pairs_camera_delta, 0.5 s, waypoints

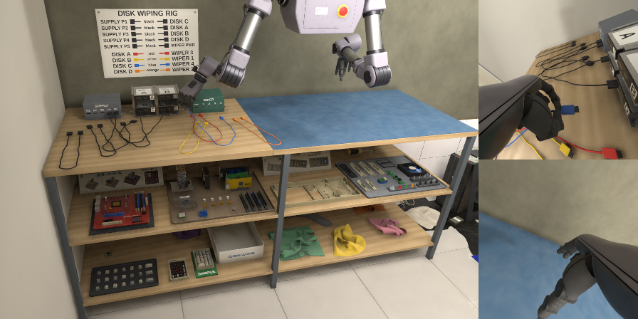R 541 -450 2032, -4 88 48, 9 -47 88, 96, tips 15 -12 123, 26 105 124, 5 106 125, -16 106 122, -40 102 103. L -256 -259 1825, -14 80 58, 70 -33 63, 0, tips 16 -44 108, 22 -55 109, 5 -45 63, -12 -43 56, -28 -40 51. Base. Camera 736, 3 -88 -47

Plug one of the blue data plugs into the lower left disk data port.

R: position x=+0 y=+0 z=+0 rotation rx=+0.0 ry=+0.1 rz=-0.1 | L: position x=-108 y=+9 z=-17 rotation rx=-0.4 ry=+3.3 rz=+2.1 thumb thumb_x=+1 thumb_y=-7 thumb_z=-4 index index_x=+0 index_y=+7 index_z=-4 middle middle_x=+0 middle_y=+0 middle_z=+0 ring ring_x=+0 ring_y=+0 ring_z=-1 little little_x=+0 little_y=+0 little_z=+0 | base forward=+0 left=+0 turn_left=+0.0
